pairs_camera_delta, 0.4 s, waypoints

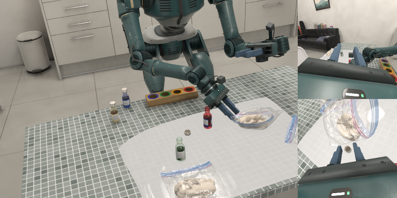R 329 57 1313, 69 72 -5, -54 46 -70, 35. L 348 -164 1242, -84 24 -48, -52 -11 85, 39. Base. Camera 745, -11 -87 -48

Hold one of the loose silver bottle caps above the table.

R: position x=+1 y=+3 z=+2 grip=-35 | L: position x=+0 y=+0 z=+0 | base forward=+0 left=+0 turn_left=+0.0
